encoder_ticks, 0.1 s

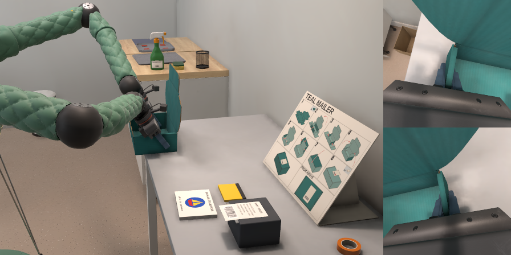R joints 86 44 -100 116 -134 72 -97, 782 -138 34, 56 -1 -83, -2 -100 0, 10. L joints 106 34 -126 114 54 -57 94, 790 107 28, 54 -1 -84, -3 -100 0, 9. Torso joints 594. Base. Camera 534 -1684 700, 21 91 -36, 98 -22 0
3025,2553,906,3373,529,2870,943,10,3256,2437,617,3345,2660,1401,3117,9,594,0,0,2048

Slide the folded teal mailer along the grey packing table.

3016,2551,902,3367,519,2863,945,8,3250,2440,614,3349,2626,1404,3130,0,593,0,0,2048
